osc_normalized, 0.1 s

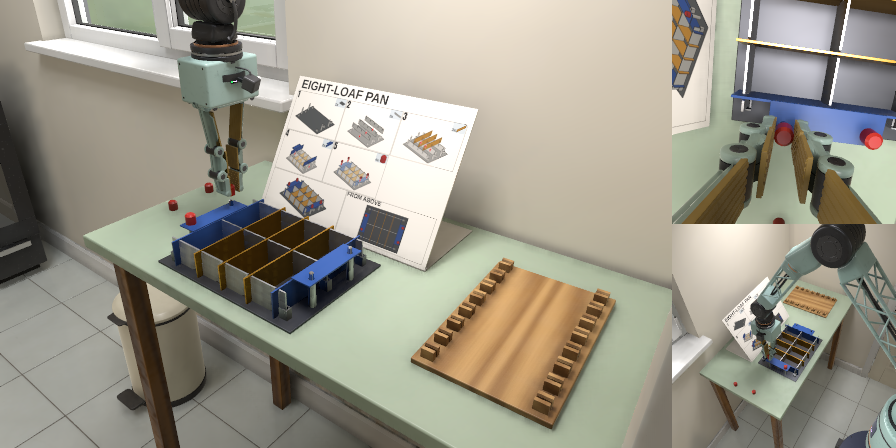R 744 -11 111, -1 1 -100, -100 1 1, 18. Base. Camera 106 -791 542, 69 55 -47, 62 -78 -1

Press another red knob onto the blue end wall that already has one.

[0.000, 0.000, 0.000, 0.000, 0.000, 0.000, 1.00, 0.000, 0.000, 0.000]
